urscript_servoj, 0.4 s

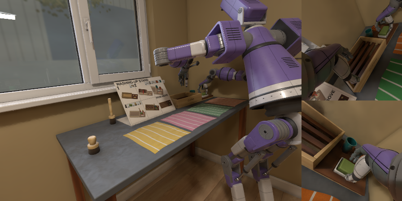R joints 74 6 -39 64 31 -63 2, 649 -8 60, 0 1 -100, 87 49 0, 52, tips 15 13 124, 24 80 125, 7 80 126, -10 40 66. L joints 95 76 -75 133 49 -69 63, 455 253 182, 0 0 -100, -100 -1 0, 68, tips 15 -5 124, 24 -88 125, 6 -88 125, -10 -41 66. Torso joints 419. Base. Camera -678 688 329, 97 -13 -21, -15 -99 -8
servoj([1.2956, 0.1127, -0.6722, 1.1238, 0.5374, -1.1080, 0.0361]) # right
rq_move(117) # right
set_thumb([0.015, 0.013, 0.124]) # right
set_index([0.024, 0.080, 0.125]) # right
set_middle([0.007, 0.080, 0.126]) # right
set_ring([-0.010, 0.040, 0.066]) # right
servoj([1.6499, 1.3321, -1.3106, 2.3134, 0.8553, -1.2024, 1.0941]) # left
rq_move(75) # left
set_thumb([0.015, -0.005, 0.124]) # left
set_index([0.024, -0.088, 0.125]) # left
set_middle([0.006, -0.088, 0.125]) # left
set_ring([-0.010, -0.041, 0.066]) # left
set_torso([0.419])
set_base([0.000, 0.000, 0.0000])

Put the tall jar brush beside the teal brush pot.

servoj([1.3141, 0.1404, -0.6577, 1.2589, 0.5292, -1.2394, 0.0954]) # right
set_ring([-0.010, 0.041, 0.065]) # right
rq_move(76) # left
set_ring([-0.010, -0.040, 0.065]) # left
set_base([0.000, 0.000, 0.0001])
